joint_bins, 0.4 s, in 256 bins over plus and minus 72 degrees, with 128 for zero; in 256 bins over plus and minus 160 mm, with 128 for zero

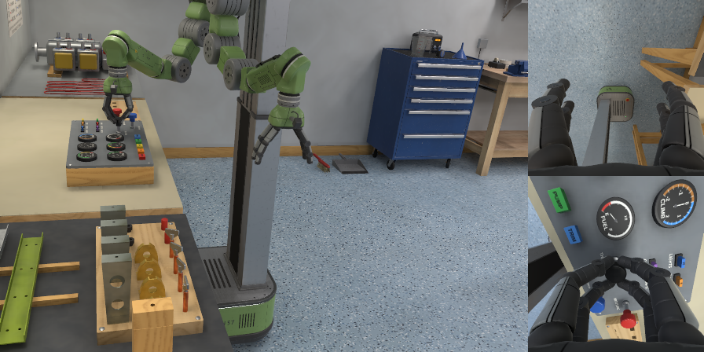R joints -41 14 16 88 108 161 160, 417 95 118, 0 0 -100, 98 -19 0, 4, tips 19 -9 146, 18 10 146, -18 8 146, -18 -9 146. L joints 100 -7 68 52 60 -148 139, 5 633 168, 0 0 -100, 100 -3 0, 126, tips 18 74 147, 18 -74 147, -18 -74 147, -18 74 147. Torso joints 826. Base. Camera 486 1888 647, -30 -88 -37, -95 29 9

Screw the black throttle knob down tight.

128 128 128 128 128 128 128 46 128 117 130 128 140 130 128 141 131 128 114 131 128 128 128 128 128 128 128 255 128 128 128 128 128 128 128 128 128 128 128 128 128 128 128 128
